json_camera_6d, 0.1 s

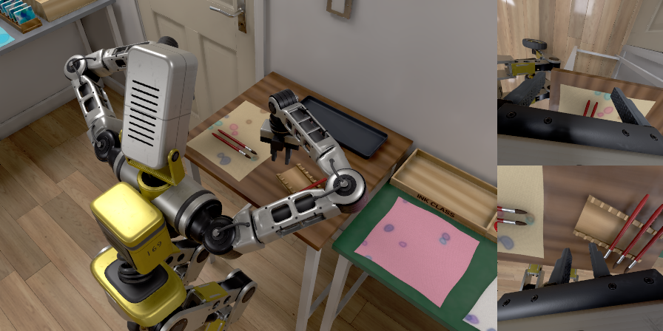R 94 -22 1218, 3 66 75, 93 25 -26, 30. L -234 -201 1377, 3 66 75, 69 -56 46, 110. Base. Camera 1004, -3 -66 -75
{"right": {"position": [0.094, -0.022, 1.218], "rotation": [0.358, -0.712, 0.603, 0.933, 0.250, -0.258], "gripper": 0.030}, "left": {"position": [-0.234, -0.201, 1.377], "rotation": [-0.722, -0.504, 0.474, 0.691, -0.557, 0.461], "gripper": 0.110}, "base": [0.000, 0.000, 0.000]}

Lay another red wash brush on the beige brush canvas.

{"right": {"position": [0.127, 0.001, 1.196], "rotation": [0.623, -0.602, 0.500, 0.782, 0.452, -0.429], "gripper": 0.030}, "left": {"position": [-0.234, -0.201, 1.377], "rotation": [-0.722, -0.504, 0.473, 0.691, -0.557, 0.461], "gripper": 0.110}, "base": [0.000, 0.000, 0.000]}
